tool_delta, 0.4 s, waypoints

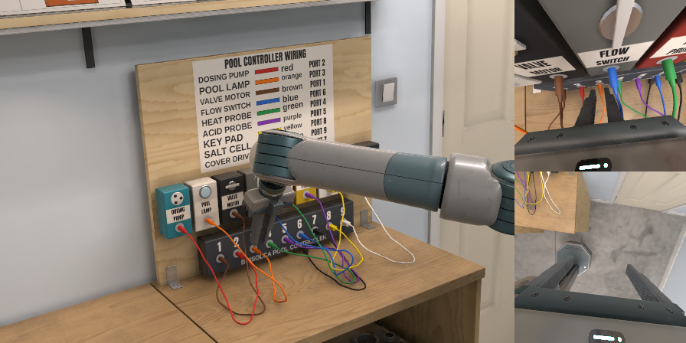R 765 223 1730, 0 100 0, 85 0 53, 128. L -32 689 1680, -22 91 36, 85 0 53, 20. Base. Camera 783, -2 29 96, 100 5 0

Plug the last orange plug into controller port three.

R499500500500500500500 L500504404500500500507 B500500500
